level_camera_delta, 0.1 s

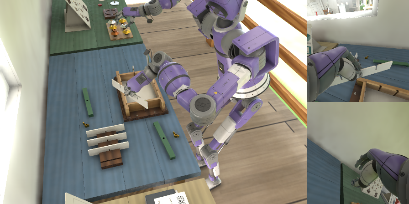R -185 722 1435, -52 82 23, -85 -52 -4, 40, tips 15 19 124, 24 74 126, 6 74 126, -10 40 66. L -117 797 915, -37 88 29, 67 4 74, 0, tips 15 -38 124, 23 -52 125, 7 -52 125, -10 -38 62. Base. Camera 946, 0 69 73, 100 0 0

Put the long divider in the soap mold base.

R500500500500500500501t500500500i500499500m500500500r500500500 L510505544500518500500t501489496i499505498m499506497r500499499 B500500500
